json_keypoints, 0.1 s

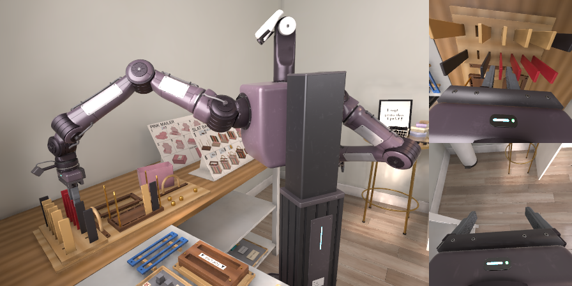R 322 -477 -5, 40 -55 -73, -81 -59 0, 110. L 192 742 130, 0 0 -100, 88 48 0, 24. Base. Camera -721 499 542, 92 -28 -27, -31 -95 -6
{"right": {"points": [274.1, -410.6, 82.3, 374.9, -438.8, -5.2, 269.8, -515.3, -5.1]}, "left": {"points": [191.9, 741.6, 250.2, 211.1, 752.3, 130.2, 172.5, 731.4, 130.2]}, "base": [0.0, 0.0, 0.000]}

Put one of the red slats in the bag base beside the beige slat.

{"right": {"points": [273.9, -410.7, 82.4, 374.8, -438.9, -5.1, 269.7, -515.4, -5.1]}, "left": {"points": [192.4, 741.4, 250.3, 201.1, 746.4, 130.3, 183.5, 736.9, 130.3]}, "base": [0.1, 0.0, 0.000]}
